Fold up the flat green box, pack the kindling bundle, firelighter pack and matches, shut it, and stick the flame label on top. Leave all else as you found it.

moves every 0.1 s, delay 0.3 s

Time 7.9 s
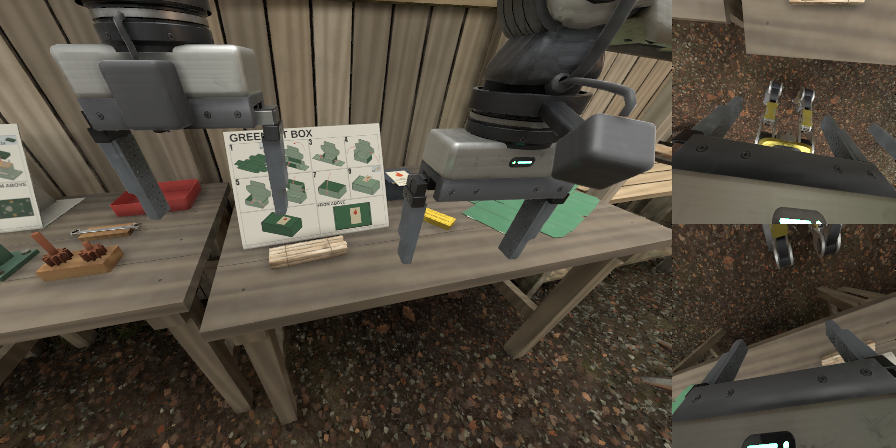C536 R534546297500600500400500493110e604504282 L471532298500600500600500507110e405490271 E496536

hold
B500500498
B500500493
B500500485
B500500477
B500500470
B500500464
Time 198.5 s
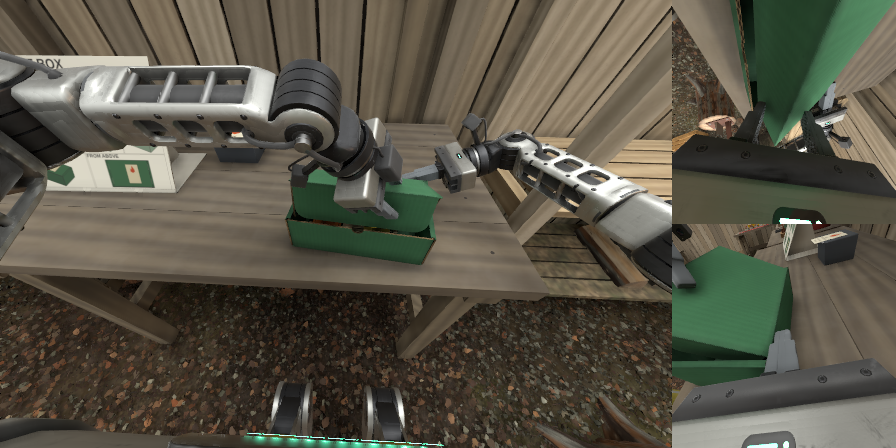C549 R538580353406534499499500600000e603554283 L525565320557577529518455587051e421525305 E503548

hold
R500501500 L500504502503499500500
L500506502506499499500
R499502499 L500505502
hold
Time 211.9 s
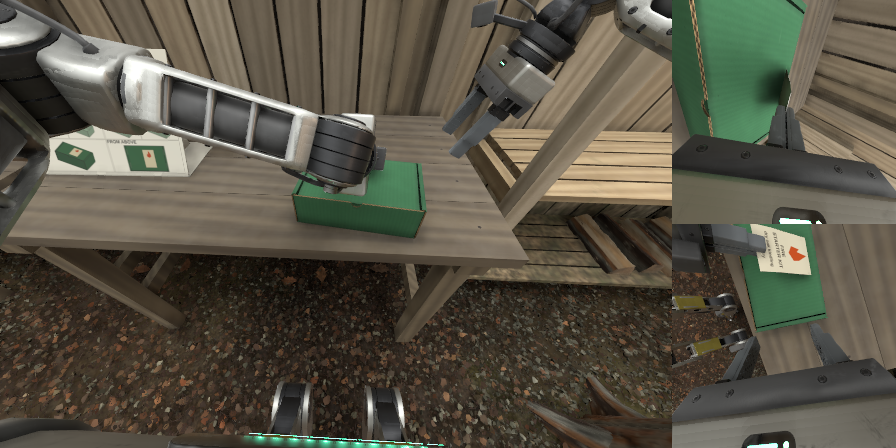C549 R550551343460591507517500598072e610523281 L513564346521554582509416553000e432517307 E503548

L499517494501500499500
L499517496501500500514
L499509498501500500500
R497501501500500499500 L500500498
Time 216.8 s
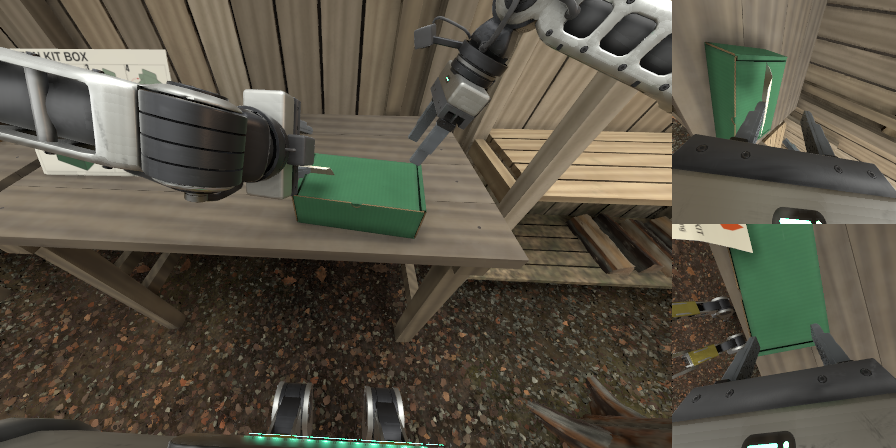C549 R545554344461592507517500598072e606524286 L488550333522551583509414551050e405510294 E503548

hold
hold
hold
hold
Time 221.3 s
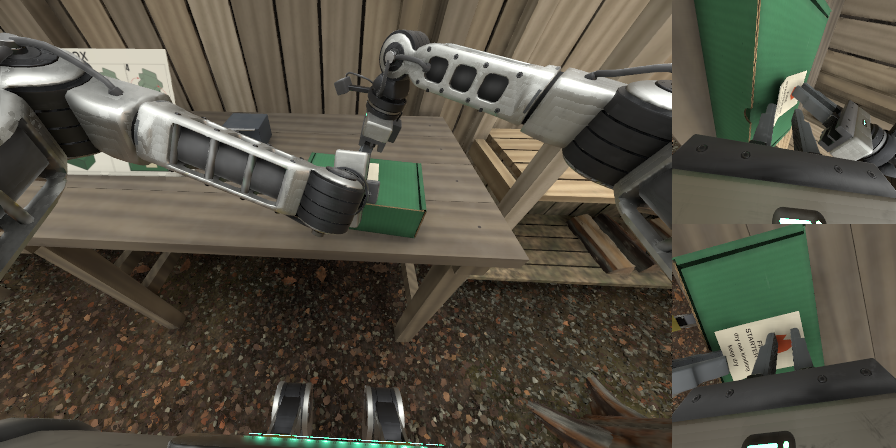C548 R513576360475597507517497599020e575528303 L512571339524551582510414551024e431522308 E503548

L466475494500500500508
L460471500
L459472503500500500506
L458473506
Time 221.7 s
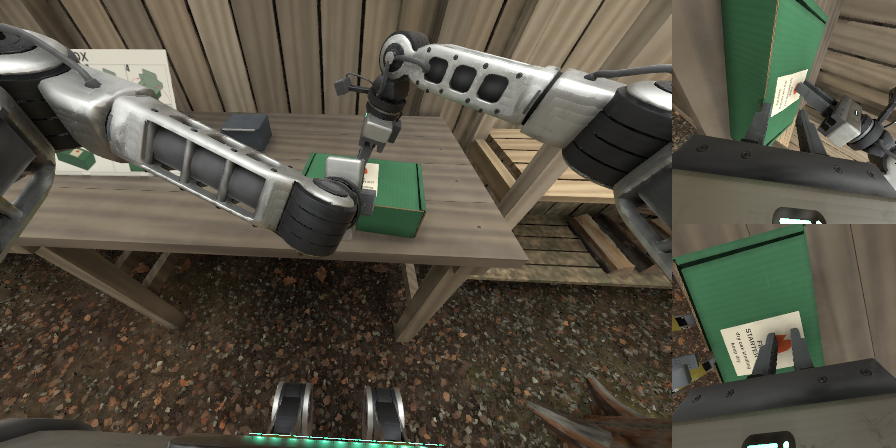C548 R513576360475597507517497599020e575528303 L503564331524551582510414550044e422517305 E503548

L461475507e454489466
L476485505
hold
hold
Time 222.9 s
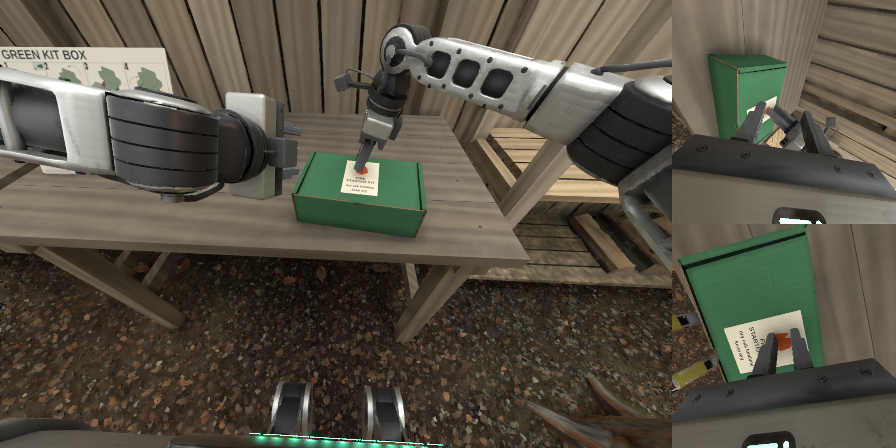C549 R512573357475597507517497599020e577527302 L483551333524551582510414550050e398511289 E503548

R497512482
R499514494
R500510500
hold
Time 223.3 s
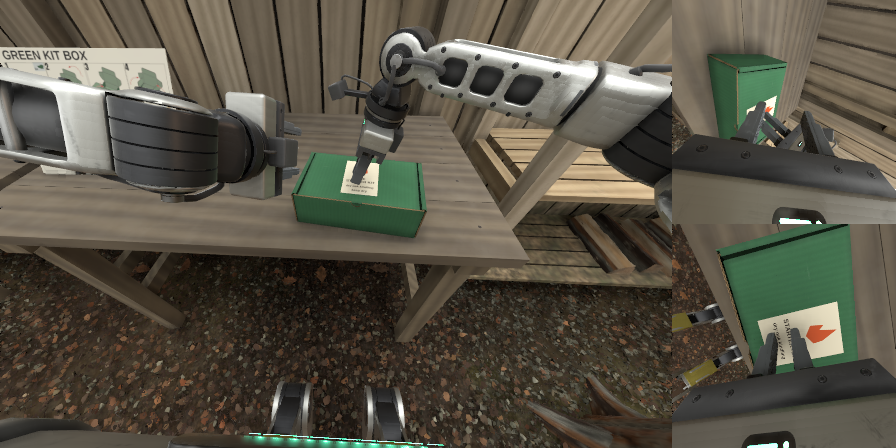C549 R510575345475597507517497598020e583526300 L483551333524551582510414550050e398511289 E503548

hold
hold
R508481500500500501528
R518460500500500502536
R533459498500500504500
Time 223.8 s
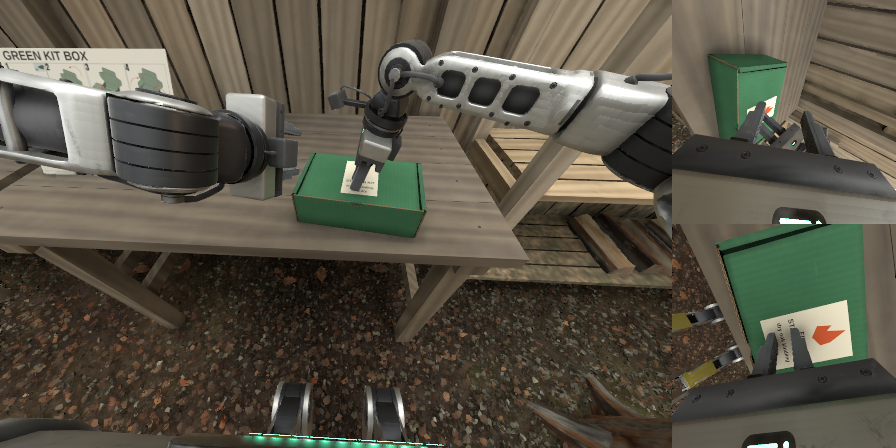C548 R510577345475597507517497599020e583527300 L483551333524551582510414550050e398511289 E503548

R547472496499500505508
R554478497499500506500
R554478497500499506509
R554479497500499506500
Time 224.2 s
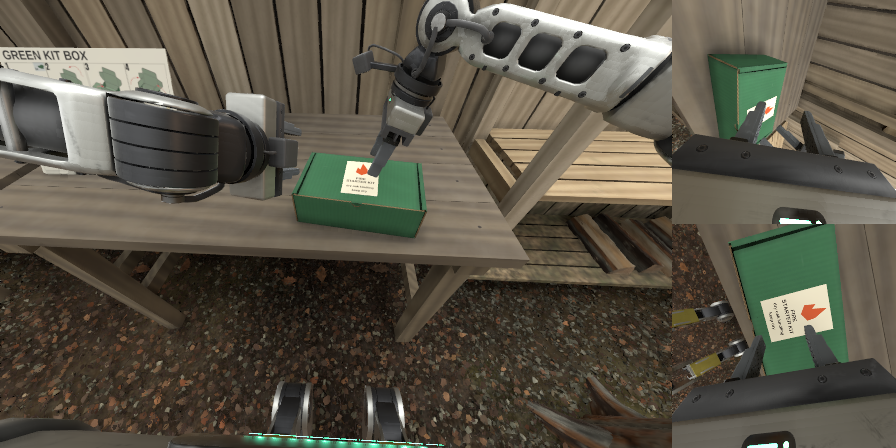C549 R524561344470595507518498598063e594523294 L483551333524551582510414550050e398511289 E503548

R551480497500500506500
R531488498
R509497499
hold
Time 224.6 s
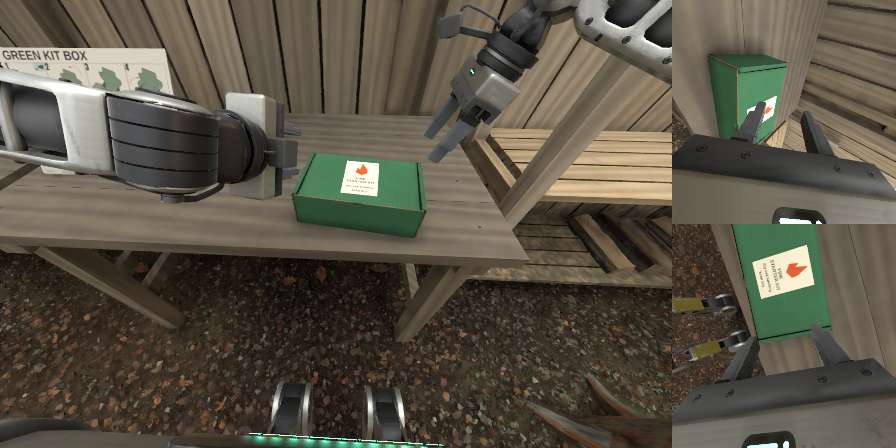C549 R548552343460592507517500599072e609523283 L483551333524551582510414550050e398511289 E503548

hold
R500500500
hold
hold
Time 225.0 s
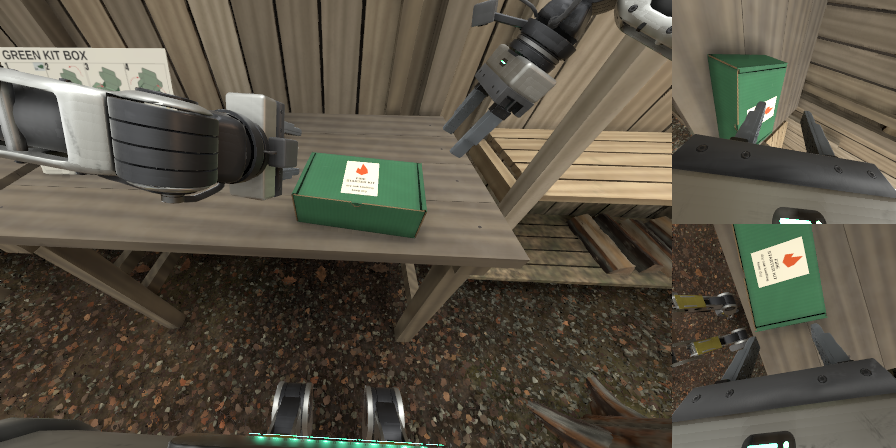C549 R550551343460591507517500599072e610523282 L483551333524551582510414550050e398511289 E503548

hold
hold
hold
hold
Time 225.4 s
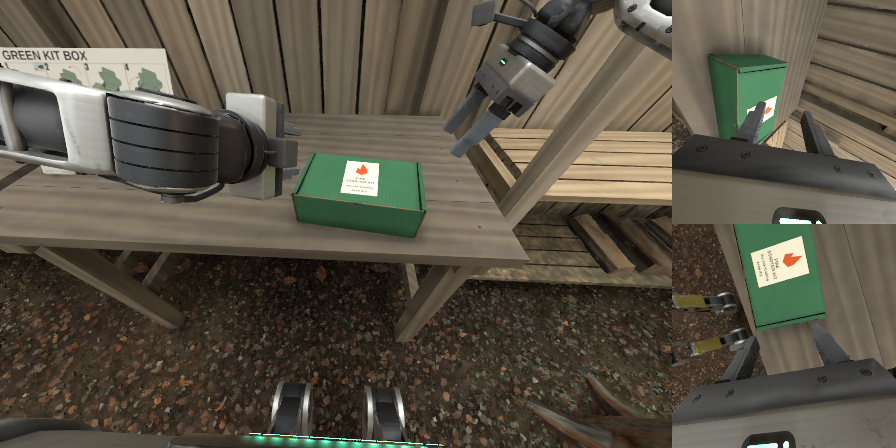C549 R550551343460592507517500599072e610523282 L483551333524551582510414550050e398511289 E503548

hold
hold
hold
hold
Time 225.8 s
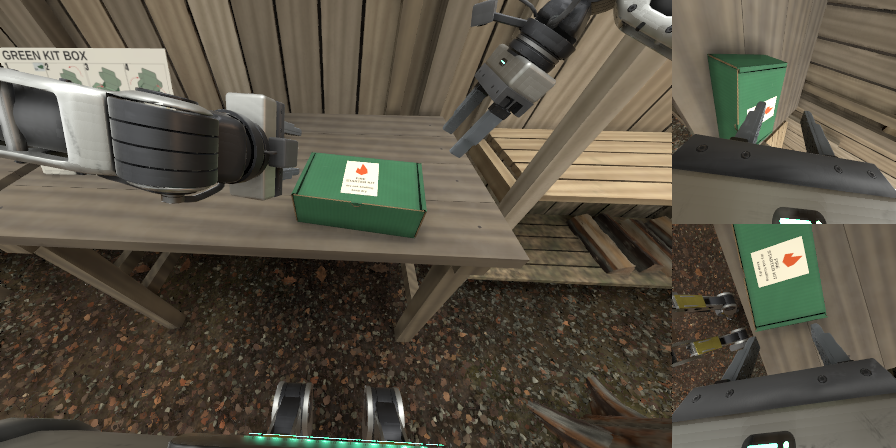C549 R550551343460592507517500599072e610523282 L483551333524551582510414550050e398511289 E503548

done
